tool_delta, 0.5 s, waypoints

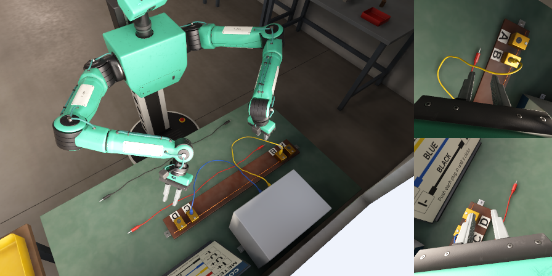R -126 929 347, -25 77 -59, -92 0 39, 31. L 261 945 658, 24 97 6, 71 -13 -69, 31. Base. Camera 1088, 1 83 56, 100 -1 0

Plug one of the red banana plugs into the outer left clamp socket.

R513600612470500536500 L471478559502548525500 B500500500
